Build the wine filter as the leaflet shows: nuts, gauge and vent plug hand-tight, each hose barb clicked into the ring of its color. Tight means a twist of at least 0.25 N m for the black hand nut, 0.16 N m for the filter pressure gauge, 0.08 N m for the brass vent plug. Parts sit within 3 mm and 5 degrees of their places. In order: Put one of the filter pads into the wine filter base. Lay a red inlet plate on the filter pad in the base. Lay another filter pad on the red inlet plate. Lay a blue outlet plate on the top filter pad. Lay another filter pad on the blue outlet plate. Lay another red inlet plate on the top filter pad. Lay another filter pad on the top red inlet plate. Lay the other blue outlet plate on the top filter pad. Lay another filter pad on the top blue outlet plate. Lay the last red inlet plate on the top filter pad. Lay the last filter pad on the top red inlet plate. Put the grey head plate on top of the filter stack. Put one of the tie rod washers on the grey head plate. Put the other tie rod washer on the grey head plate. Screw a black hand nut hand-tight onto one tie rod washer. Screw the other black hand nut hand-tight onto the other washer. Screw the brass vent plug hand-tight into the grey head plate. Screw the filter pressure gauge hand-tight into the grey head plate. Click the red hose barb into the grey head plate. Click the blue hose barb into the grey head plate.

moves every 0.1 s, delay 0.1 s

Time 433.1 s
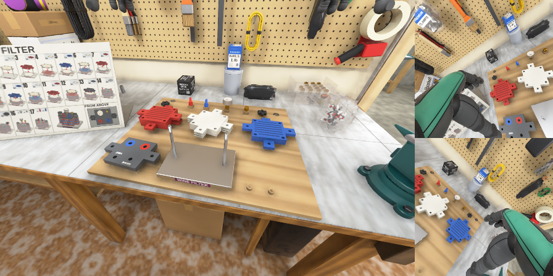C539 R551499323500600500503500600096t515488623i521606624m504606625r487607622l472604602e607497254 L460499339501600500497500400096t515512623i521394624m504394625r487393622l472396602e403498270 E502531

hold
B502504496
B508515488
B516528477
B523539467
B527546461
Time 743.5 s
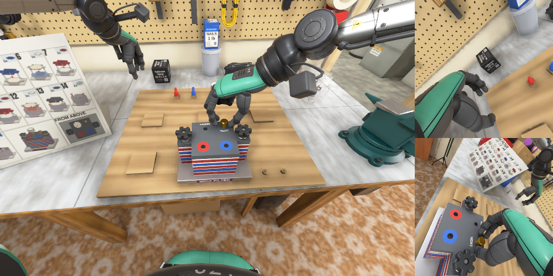C548 R510566321490599504402489519024t517526625i524566626m506565625r490541563l478539556e600492266 L442563380500600500506500400046t515483624i524423625m506423625r490460566l479461559e399509282 E503544

R500494504500448500500t499500500r500500502l500500502
R498495502499442500500t497504500
R497497501499441501500l501500502e454518540
R496499499499441501500t498503500
R496500499499441500500
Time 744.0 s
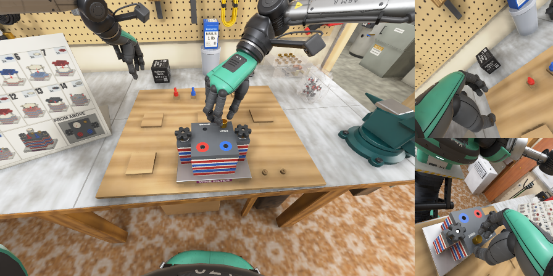C548 R509564322490599494430489430023t516527625i524566626m506565625r490540566l479539559e589508285 L442563380500600500506500400046t515483624i524423625m506423625r490460566l479461559e399509282 E503544

R497500498500440499500
R498500498500441499500
R498500498500445499500e445486502
R498499498500450499500e444464489
R499497498500452499500e449459480
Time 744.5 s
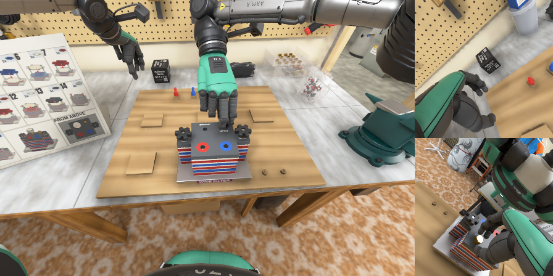C549 R508564320500599488526489404023t516528625i524566626m506565625r490541566l479539559e560511294 L442563380500600500506500400046t515483624i524423625m506423625r490460566l479461559e399509282 E503544

R501498497500448499500e464470482
R502499497500443499500
R502499498500441499500e505492496
R501499499501441500500
R501499499501441501500e517479488
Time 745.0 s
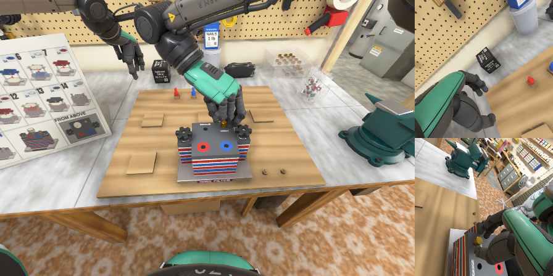C548 R509564319510599494595489470023t516528625i524566626m506565625r490541566l479539559e547497288 L442563380500600500506500400046t515483624i524423625m506423625r490460566l479461559e399509282 E503544

R502499498501441500500
R502499498501441500500e531478484
R502499499500441500500e543488488
R502499499500441500500
R502501500500442501500
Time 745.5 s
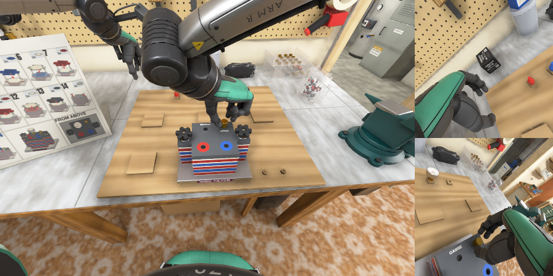C548 R510564320509599506570489571023t516528625i524566626m506565625r490541566l479539559e563488282 L442563380500600500506500400046t515483624i524423625m506423625r490460566l479461559e399509282 E503544

R502504500500442501500
R502506500500444501500t499506500i500495500m500496500
R501507500500453501500i500494500m500495500
R501506500501465501500t500507500i500494500m500495500e538519485
R501504501501482501500t500503499i500498500m500499500
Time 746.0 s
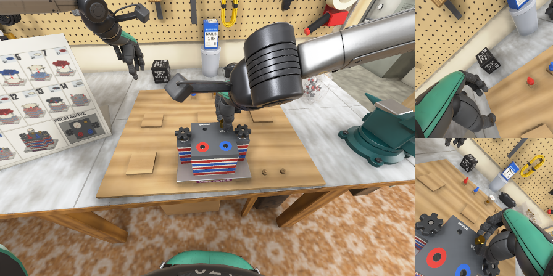C548 R510566320500599511481489598014t515532625i524562626m506561625r490541566l479539559e593495274 L442563380500600500506500400046t515483624i524423625m506423625r490460566l479461559e399509282 E503544

Rt500511496i499495498m500497498r500500499
R500504502499500501500t501520492i498489496m500492496r500500497l500500497
R501503502499505501500t502527488i497485494m500489494 L500500501500499500500
R501503502499518500500r500500497 L500500501e501496499
R500503502499534500500t503526489i497485494r500500497l501501498
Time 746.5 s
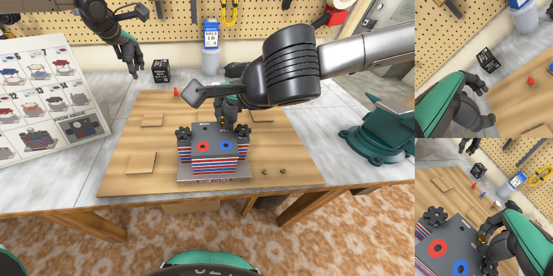C548 R510566320499599511476489596008t515536624i524561626m506558624r490540563l479539556e598497271 L442563380500600500507500400046t515483624i524423625m506423625r490460566l479461559e399509282 E503544

R499502502500548500500m499491496l501501498
R499502502500557499500r500500497l500501498e435485522
R500502502500560499500l500500498
R500502502500561499500t505526489r500501497l500500498
R500502502500561499500
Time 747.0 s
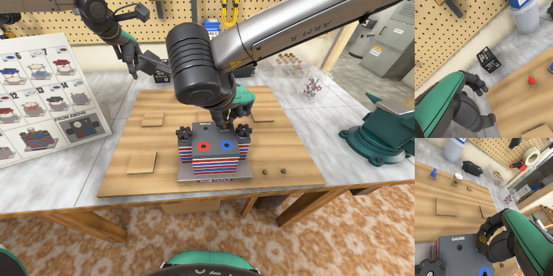C548 R510566320508599507562489578008t513536624i523560625m505557624r490540559l479540553e572490281 L442563380500600500507500400046t515483624i524423625m506423625r490460566l479461559e400508282 E503544

R501502502500561499500r500501498l500501498e454514514
R500502502500561499500
R500502502500561499500t506526489r499501499
R501502501500560499500e480519510
R501502501500560499500e483511505
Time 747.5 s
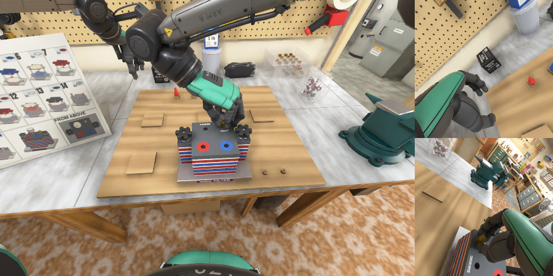C548 R509567320510599496598489481008t513536623i523560625m505558624r490542557l478541551e551498289 L442563380500600500507500400046t515483624i524423625m506423625r490460566l479461559e399508282 E503544

R500502501500560499500
R500502501500560499500e515521511
R501502501500560500500t506524490i498483494r500501499e530521512
R501503501499560500500
R501503501499561500500
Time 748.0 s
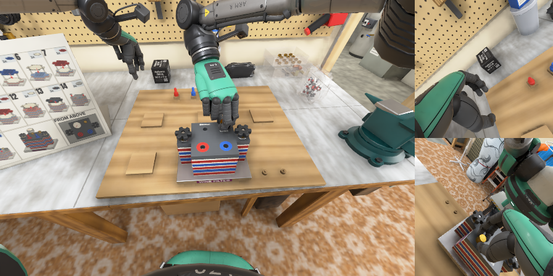C548 R508567321501599490529490405007t513537623i525561625m505558624r490543556l478541551e553506293 L442563380500600500507500400046t515483624i524423625m506423625r490460566l479461559e399508282 E503544

R501503501499561500500e555502494
R501502500499561500500t508523491i494483493
R501502500499560501500
R500503499499560501500t508522491m500494498
R500503499499561501500i496483494m500495498
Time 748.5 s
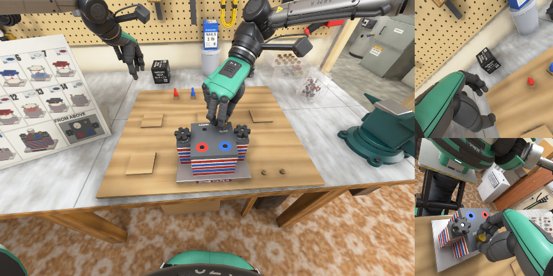C548 R509567322491599494429490431005t514538623i524562626m505555623r490543556l478541551e580504287 L442563380500600500507500400046t515483624i524423625m506423625r490460566l479461559e399509282 E503544

R500503499499561501500i497481493e543485460
R499503499499558501500t505515495i498487496m500497499e532485462
R498503499499549501500t501503499i499497499m500499500e516481469
R498502500499536502500t501499500i499501500m500502500
R498502500499520501500t502499500i499502500m500503500
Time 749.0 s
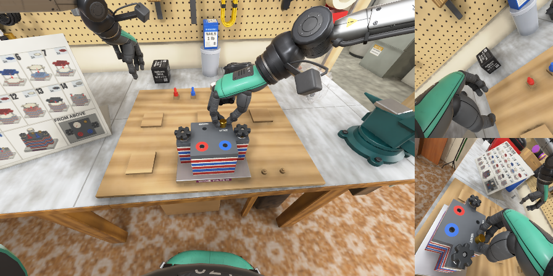C548 R510567322490599505403489520006t512537623i525562626m505554623r490543556l478541551e599494268 L442563380500600500506500400046t515483624i524423625m506423625r490460566l479461559e399509282 E503544

R498503500t502499500i499503500m500504500
Rt503498500i499504500
Rt504495500i500504500m500506501r500499502l500499501
Rt505493501i500501500m501506502r500497503l501497503
Rt505492502m501506502r500498506l500498505
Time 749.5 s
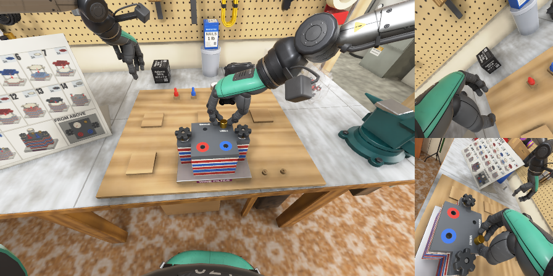C548 R510567322490599506405489530015t512534623i524567626m505561624r490542557l478541552e598489264 L442563380500600500507500400046t515483624i524423625m506423625r490460566l479461559e399509282 E503544

Rt505491502r500499504l500499503
R500502499499498501500t506491502l500500502
R500500499499486501500t506491502r500500502l501500502
R501497500498472500500i500499500
R501495502498459500500r500500502
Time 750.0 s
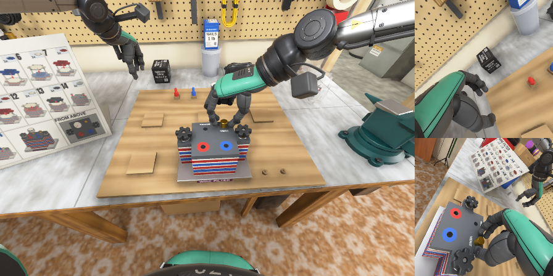C548 R510566321490599504402489516025t518526625i524566626m506565625r490540563l479539557e600493266 L442563380500600500507500400046t515483624i524423625m506423625r490460566l479461559e399509282 E503544

R499494503499450500500t499501500r500500502l500500502
R498496503499445500500t497504500r500500502
R497498501499444500500t497505499r500500502l500500502
R496500500498445500500e448514534
R497500499498445500500e443511529
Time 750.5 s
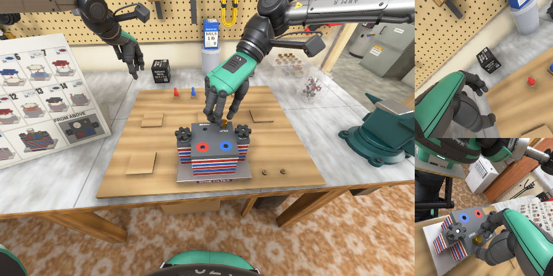C548 R509564321491599495430490430023t516527625i524565626m506565625r490540566l479539559e590508285 L442563380500600500507500400046t515483624i524423625m506423625r490460566l479461559e399508282 E503544

R497499498499445500500
R498499498499446499500
R498500498499449498500e450499507
R497500498500452499500e447475495
R499498498500451499500e445459483
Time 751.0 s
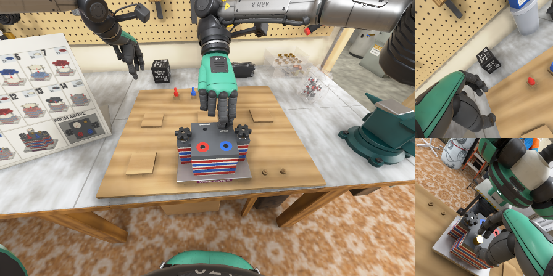C549 R508565320499599489519489403022t516528624i524565626m506565625r490540566l479539560e562512294 L442563380500600500507500400046t515483624i524423625m506423625r490460566l479461559e399508282 E503544

R500497498500448499500e455464480
R501498497500445499500
R501500497500444499500e499491495
R501500498500445499500e514497500
R501499499500445500500
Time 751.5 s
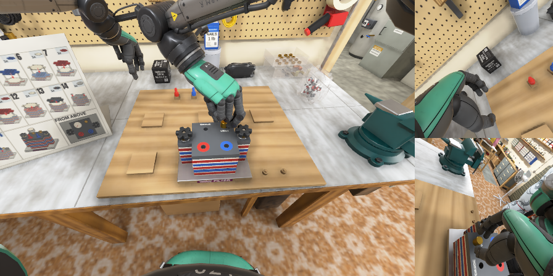C548 R509565320509599493592489463022t516528624i524565626m506565625r490540566l479539560e547498288 L442563380500600500507500400046t515483624i524423625m506423625r490460566l479461559e399509282 E503544

R501499498500445500500e519480488
R501499498501445500500
R501499498501445500500
R502499499500445500500
R503500499499445500500
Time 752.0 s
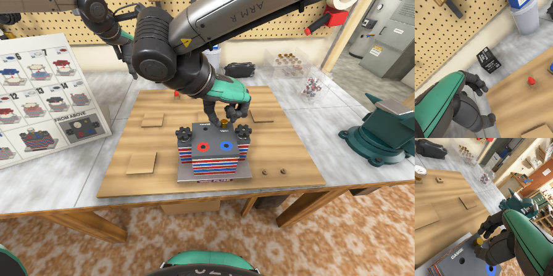C548 R510564320510599505580489560022t516528624i524565626m506565625r490540566l479539560e560490283 L442563380500600500507500400046t515483624i524423625m506423625r490460566l479461559e399509282 E503544

R503500500500446501500
R502502500500446501500
R502505500500446501500i500497499m500499500
R502508500500452501500t499504500i500493499m500495500
R501508501500461501500i500494500
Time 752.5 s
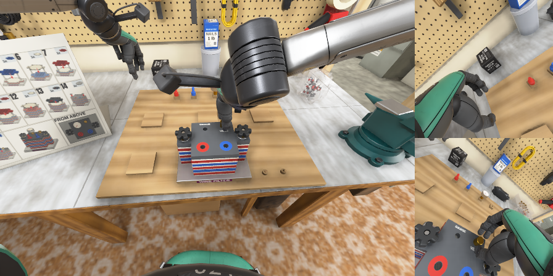C548 R510565320501599511492489599021t516528624i524564625m506564625r490540566l479539560e590494276 L442563380500600500507500400046t515483624i524423625m506423625r490460566l479461559e399508282 E503544

R501506502500475501500t500504500i500498500m500495500
Rt500503500i500502500m500496500
Rt499504499i499495499m500497499
Rt500514495i498489496m500493496r500500497l500501498
R501504502499511500500t502524491i498485495m499489494l501500497
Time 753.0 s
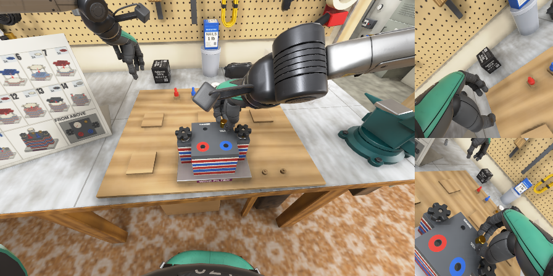C548 R510567320498599512462488592012t516533624i524561626m506559625r490540566l479539560e602501271 L442563380500600500507500400046t515483624i524423625m506423625r490460566l479461559e399509282 E503544

R501503501499524500500t502525490i498486495m499489494r500500497l501501497e475487512
R500503501499539500500i497485495r500500497l501501497
R500503501500550500500t504524490i496484494m500491496r500500497
R499503501500556499500r500500497l500500498e436484524
R499503501500558499500r500500497l500500498
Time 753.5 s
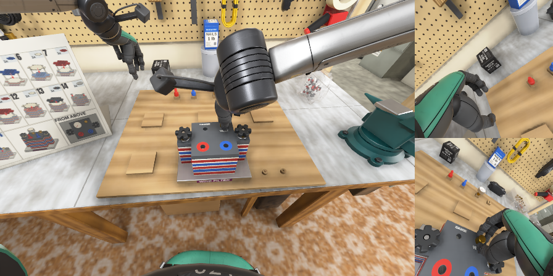C548 R510567320504599511521489597007t514535623i525559626m505555623r490540561l479540555e587494278 L442563380500600500507500400046t515483624i524423625m506423625r490460566l479461559e399509282 E503544

R500503501500558499500
R500503502500557499500m500492496r500501498l500501498e448506515
R500503502499557499500
R500503502500557499500e458508507
R499502502500557500500t506524490r500501499l500501499e468515509
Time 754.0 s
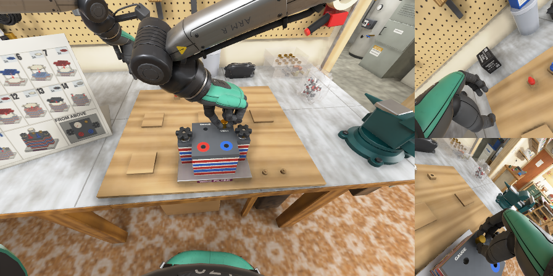C548 R510567320511599502594489532007t514535623i525559625m506555624r490541558l478541552e559494287 L442563380500600500507500400046t515483624i524423625m506423625r490460566l479461559e399509282 E503544

R499503502500557500500
R500503502500557500500e482516508
R500503502500557499500i496483493r499501499l500500499e487510504
R500503502500557499500
R500503502500557500500
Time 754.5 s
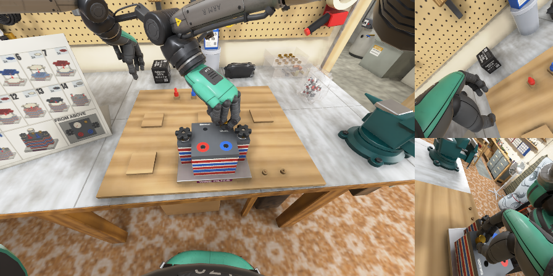C548 R509567320508599492576489436007t514536623i525559626m506556624r490542556l478542551e547501290 L442563380500600500507500400046t515483624i524423625m506423625r490460566l479461559e399509282 E503544

R501503502499557500500
R500503502499557500500e536512506
R500503502499557500500e547511503
R501503502499557500500e556508496
R501503501499557500500
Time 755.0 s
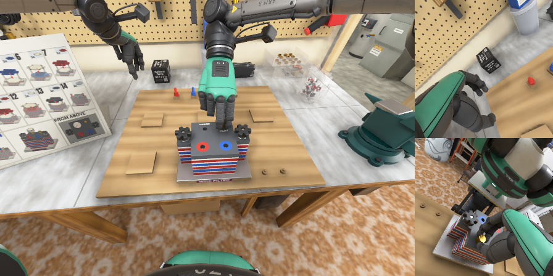C548 R509567321497599490485489402007t514536623i525560626m506556624r490542556l478542551e562506293 L442563380500600500507500400046t515483624i524423625m506423625r490460566l479461559e399508282 E503544

R501503501499557501500
R500503501499557501500
R500503501499557500500
R501504501499557500500t507523491i496481493m500492497r500501500e541485464
R501504501499556501500t506521491i496483493m500493497e535486463
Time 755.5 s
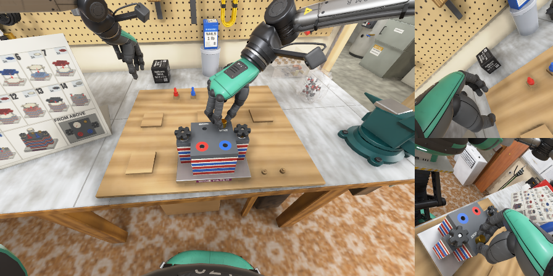C548 R509567322490600498408490462007t514536623i525560626m506556624r490542556l478542551e590501281 L442563380500600500506500400046t515483624i524423625m506423625r490460566l479461559e399509282 E503544

R500503501499550501500t503510497i498492498m500497499e523485468
R499503500499541501500t499500500i499500500m500501500r500499500
R499503501499527501500t500499500i500501500
R499503501499512501500t501499500i500502500m500502500
Rt501498500i500502500m500502500
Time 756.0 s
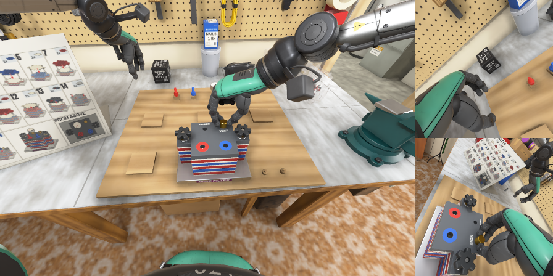C548 R510567321490599506405489530010t513534623i525561626m506557624r490542556l478542551e598490265 L442563380500600500507500400046t515483624i524423625m506423625r490460566l479461559e399509282 E503544

Rt502497500i500504500m500504500
Rt503495501i500504500m500506501r500499504l501498504
Rt503493502m500506501l500499503
Rt503492502i499501499r500499507l501498505
Rt504492502m500502500r500499505
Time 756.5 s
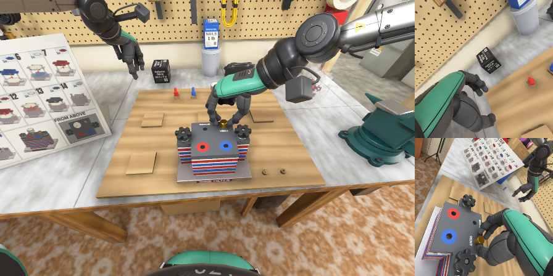C548 R510567321490599506405489530018t513531623i525566626m506564625r490541560l478540554e598489264 L442563380500600500507500400046t515483624i524423625m506423625r490460566l479461559e399508282 E503544

R501504500t504492502r500499505l500500502
R501504500498499500500t504492502r500500502l500500502
R501501500498487500500t504491502m500501500r500500502
R501498500498473500500t504491502l501499503
R501496502499460500500l500500502
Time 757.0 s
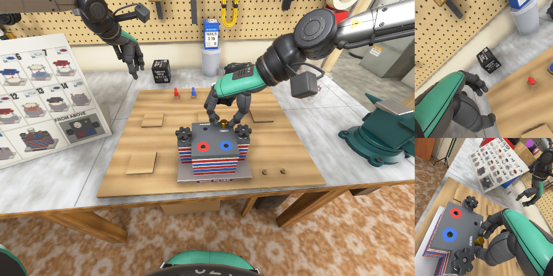C548 R510566321490599504402489517025t517526625i524566625m506565625r490540566l478539558e600492266 L442563380500600500507500400046t515483624i524423625m506423625r490460566l479461559e399508282 E503544

R500495503499451500500t499499500l500500501
R498496503498446500500t498505499
R496498501498445500500t497506499
R496499500498445500500
R497500499498445500500
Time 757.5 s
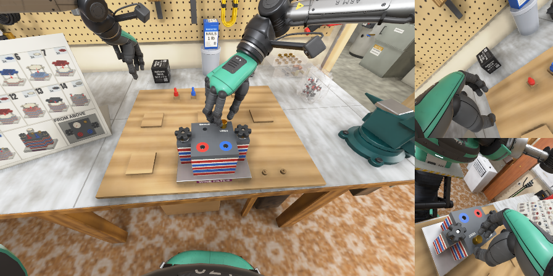C548 R509564321491599495428490431024t516526625i524566625m506566625r490540566l478539559e590508284 L442563380500600500507500400046t515483624i524423625m506423625r490460566l479461559e399508282 E503544

R497500499498445500500e443509522
R497499498499445499500t500501500
R498499498499448499500e449500509
R497500497499452499500e448479497
R498499497500451499500e445460484
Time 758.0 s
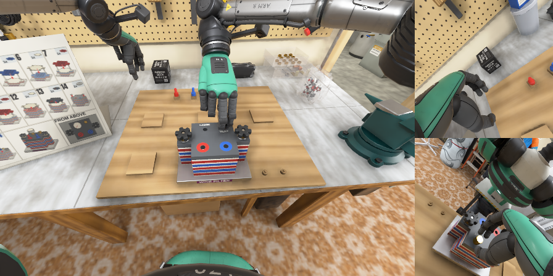C548 R508565321499599489518489402023t515528624i524566625m506566625r490540566l478539559e563512295 L442564380500600500507500400046t515483624i524423625m506423625r490460566l479461559e399509282 E503544

R500498498500448499500e454463480
R501497497500446499500
R501498497500445499500e496489494
R501500498500445499500e512498500
R501500499500445499500e515490495
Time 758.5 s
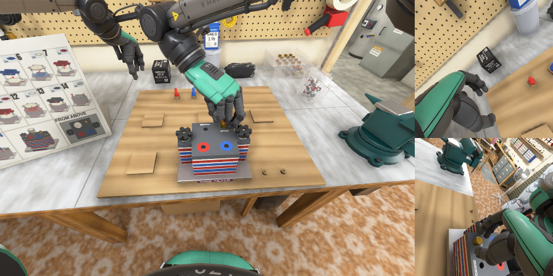C548 R509565320509599493591489461023t515528624i524566625m506566625r490540566l478539559e547498288 L442563380500600500507500400046t515483624i524423625m506423625r490460566l479461559e399509282 E503544

R501499498500445500500
R501499497500445500500e524479487
R501499498500445500500
R502499499500445500500
R503500499500446500500
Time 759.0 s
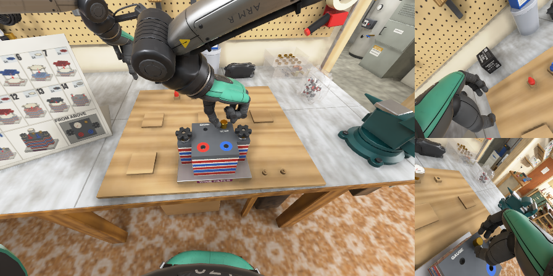C548 R510565320510599504581489558023t515528624i524566625m506566625r490540566l478539559e559490284 L442563380500600500507500400046t515483624i524423625m506423625r490460566l479461559e399509282 E503544

R503500500500446501500
R502502500500445501500
R502505500500445501500t500501500i500501500
R501507500500451501500t500505500i500496500m500496500
R501508501500460501500t500505500
